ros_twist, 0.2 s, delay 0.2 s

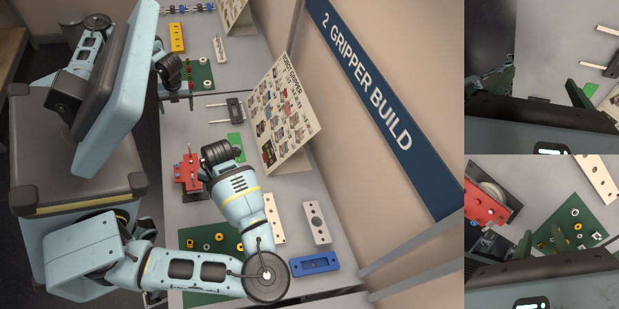R 359 -119 158, 0 0 -100, 66 -75 0, 38. L 358 304 129, 0 0 -100, 97 -25 0, 102. Base. Camera 204 -510 971, 26 51 -82, 91 -41 3

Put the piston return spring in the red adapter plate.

right_twist: {linear: {x: 0.086, y: -0.152, z: -0.173}, angular: {x: -0.03, y: -0.01, z: -0.40}}
right_gripper: {position: 0.038}
left_twist: {linear: {x: 0.000, y: 0.000, z: 0.000}, angular: {x: 0.00, y: 0.00, z: 0.00}}
left_gripper: {position: 0.102}
cmd_vel: {linear: {x: 0.000, y: 0.000}, angular: {z: 0.00}}
